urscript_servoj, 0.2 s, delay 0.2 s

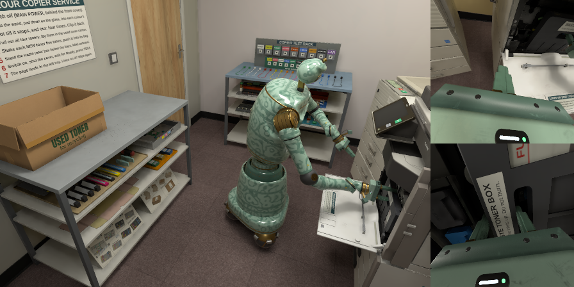R joints 48 14 -54 64 -63 -47 36, 729 -142 668, 100 -1 0, 0 0 -100, 54. L joints 42 53 -63 125 15 -67 -95, 533 185 680, 78 -19 -60, -24 -97 0, 0. Torso joints 153. Base. Camera 299 -1523 1629, -35 79 -50, 92 40 0
servoj([0.8309, 0.2473, -0.9352, 1.1171, -1.1062, -0.8290, 0.6333]) # right
rq_move(131) # right
servoj([0.7350, 0.9189, -1.0957, 2.1880, 0.2575, -1.1689, -1.6599]) # left
rq_move(255) # left
set_torso([0.153])
set_base([0.000, 0.000, 0.0000])

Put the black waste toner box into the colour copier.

servoj([0.8029, 0.2600, -0.9299, 1.1583, -1.0874, -0.8374, 0.6024]) # right
rq_move(103) # right
servoj([0.8424, 0.6556, -1.0801, 1.9365, 0.3448, -1.3046, -1.6570]) # left
rq_move(253) # left
set_base([0.000, 0.000, 0.0002])
